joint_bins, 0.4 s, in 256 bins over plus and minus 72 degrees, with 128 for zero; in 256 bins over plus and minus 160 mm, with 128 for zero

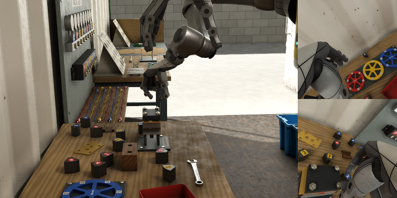R joints 78 67 -109 138 33 -84 133, 532 -255 1006, 1 0 -100, 86 -52 1, 9, tips 17 32 123, 19 69 124, 7 47 80, -11 44 72. L joints 84 102 -66 122 -92 67 -136, 499 342 1265, 0 0 -100, -100 0 0, 104, tips 9 10 133, 25 -112 135, 6 -113 135, -11 -113 131. Torso joints 832. Base. Camera 571 1071 1349, -1 -97 -25, -100 2 -2

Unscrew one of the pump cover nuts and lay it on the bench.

127 127 128 128 127 128 129 23 128 128 128 128 128 128 128 128 128 128 128 128 128 128 128 128 128 128 128 255 128 128 128 128 128 128 128 128 128 128 128 128 128 128 128 128
